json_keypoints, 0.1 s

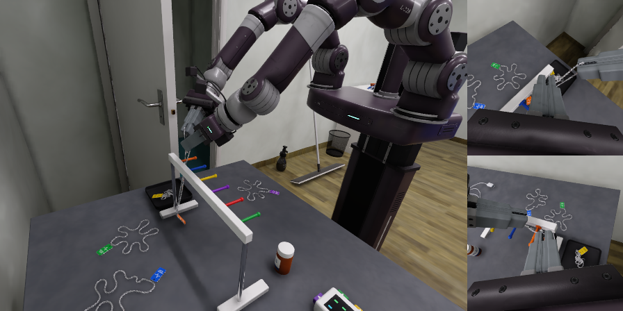R 640 -29 1055, 56 53 -64, 68 -73 -1, 3. L 651 41 1046, 57 -51 -65, -66 -75 1, 3. Base. Camera 752 590 1292, -34 -83 -44, -93 35 6
{"right": {"points": [573.1, -92.7, 1132.4, 632.2, -21.1, 1055.6, 647.6, -37.6, 1055.4]}, "left": {"points": [583.1, 102.3, 1123.1, 644.0, 32.8, 1045.8, 658.9, 49.7, 1045.7]}, "base": [0.0, 0.0, 0.000]}

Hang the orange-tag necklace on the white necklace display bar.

{"right": {"points": [557.6, -101.3, 1118.4, 615.7, -29.5, 1040.7, 633.2, -48.6, 1040.5]}, "left": {"points": [584.1, 96.5, 1109.4, 644.1, 25.3, 1032.7, 661.4, 44.5, 1032.7]}, "base": [0.1, 0.0, 0.000]}
